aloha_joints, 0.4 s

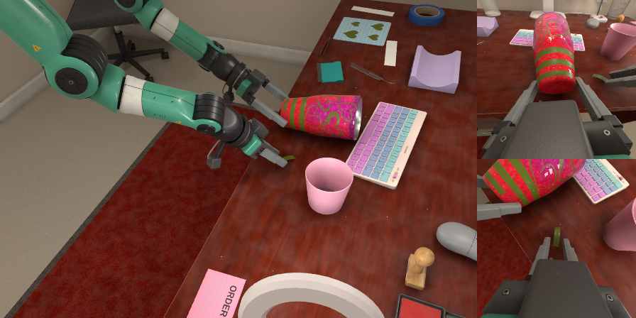R joints -16 18 49 25 -34 -38, 436 -15 22, 48 38 -79, 61 -79 -1, 26. L joints -3 5 51 115 -12 -113, 438 130 36, 85 -23 -48, -19 -97 14, 76. Torso joints 446. Base. Camera 538 -650 675, -21 67 -71, 97 23 -7
[-0.053, 0.079, 0.892, 2.015, -0.210, -1.973, 0.95, -0.281, 0.322, 0.852, 0.431, -0.589, -0.666, 0.32, 0.446, 0.000, 0.000, 0.000]

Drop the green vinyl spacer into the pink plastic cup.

[-0.053, 0.080, 0.891, 2.016, -0.210, -1.975, 0.83, -0.287, 0.354, 0.767, 0.448, -0.537, -0.693, 0.32, 0.446, 0.000, 0.000, 0.000]
